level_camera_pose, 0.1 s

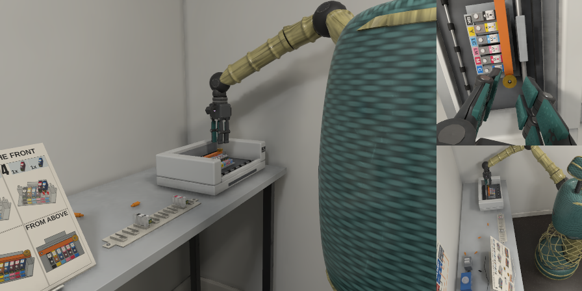R 3 261 1462, -1 100 0, -57 -1 82, 34. Base. Camera 409, 0 20 98, 100 2 0
R501565615499600500443499582034 B500500500

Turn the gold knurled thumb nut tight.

R502556611499600500443499582051
